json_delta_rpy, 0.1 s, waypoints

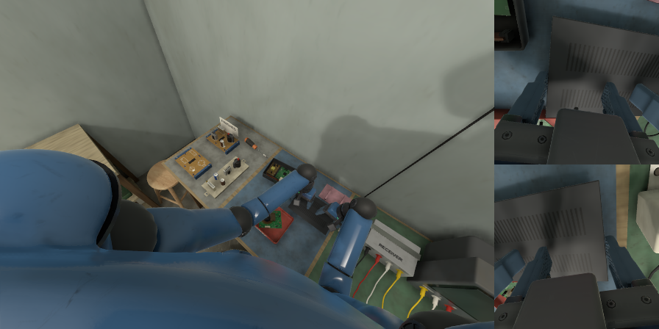R 419 -258 855, 8 18 -98, -40 -90 -19, 73. L 470 -138 854, -7 -18 -98, -39 -90 20, 73. Base. Camera 97 21 1622, 54 17 -83, 30 -95 0

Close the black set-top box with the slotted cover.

{"right": {"position": {"x": 13.3, "y": 9.0, "z": 14.8}, "rotation": {"roll": 0.5, "pitch": -0.3, "yaw": 0.2}, "grip": 0.77}, "left": {"position": {"x": 8.4, "y": 3.9, "z": 14.9}, "rotation": {"roll": -0.8, "pitch": 0.5, "yaw": -0.7}, "grip": 0.76}, "base": {"forward": 0.3, "left": 0.6, "turn_left": 0.0}}
